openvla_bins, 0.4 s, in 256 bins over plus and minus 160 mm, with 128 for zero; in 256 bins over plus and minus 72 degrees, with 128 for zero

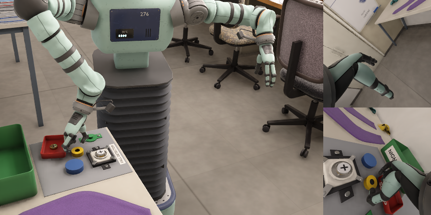R -268 127 1136, -3 86 51, -55 41 -73, 29, tips 13 11 91, 13 68 91, 6 36 62. L 353 -105 1264, -4 86 51, -21 -50 84, 81, tips 13 10 103, 18 -89 104, 3 -89 105. Base. Camera 718, 4 -86 -51

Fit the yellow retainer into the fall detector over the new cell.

128 140 135 128 128 128 93 128 128 128 128 128 128 128 128 128 128 128 128 128 128 128 255 128 128 128 128 128 128 128 128 128 128 128 128
